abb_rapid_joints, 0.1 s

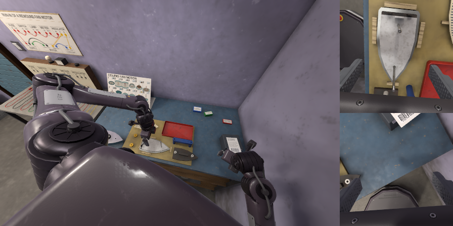R joints -5 12 -24 119 -14 -91 41, 433 -100 237, 34 0 -94, 0 -100 0, 110. L joints 59 81 -95 116 -58 -19 54, 317 352 169, 1 0 -100, 91 41 1, 103. Torso joints 933. Head 36 51. Camera 115 48 838, 51 37 -78, 59 -81 0
T_ROB_R: MoveAbsJ [-5.4,11.6,-23.7,119.1,-14.4,-91.2,40.6], vmax, fine, tool0;
T_ROB_R: g_MoveTo 110.0;
T_ROB_L: MoveAbsJ [59.3,80.7,-95.5,115.5,-58.3,-19.3,53.9], vmax, fine, tool0;
T_ROB_L: g_MoveTo 102.8;
Set_torso [932.7];
Set_head [36.0,51.0];

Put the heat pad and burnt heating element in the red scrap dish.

T_ROB_R: MoveAbsJ [-5.3,11.5,-23.5,119.0,-14.4,-91.1,40.5], vmax, fine, tool0;
T_ROB_L: MoveAbsJ [58.2,81.4,-96.0,114.3,-56.3,-19.0,51.6], vmax, fine, tool0;
Set_head [35.9,51.1];
